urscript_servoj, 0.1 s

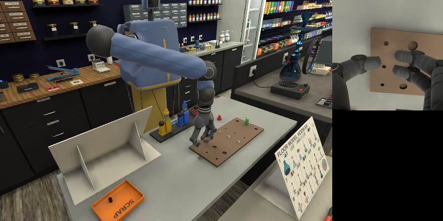R joints 104 23 -115 96 -70 10 57, 792 -79 52, -1 -1 -100, -25 97 -1, 20, tips 0 -23 158, 15 20 160, -15 20 160. Torso joints 688. Base. Camera 1379 -538 640, -80 37 -48, 44 89 -5
servoj([1.8073, 0.4090, -2.0022, 1.6790, -1.2270, 0.1761, 0.9988])
rq_move(221)
set_thumb([0.000, -0.023, 0.158])
set_index([0.015, 0.020, 0.160])
set_middle([-0.015, 0.020, 0.160])
set_torso([0.688])
set_base([0.000, 0.000, 0.0000])

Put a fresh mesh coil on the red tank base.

servoj([1.7983, 0.3484, -1.9739, 1.6950, -1.2274, 0.1677, 1.0871])
rq_move(220)
set_index([0.015, 0.021, 0.160])
set_torso([0.687])
set_base([0.000, 0.000, -0.0001])
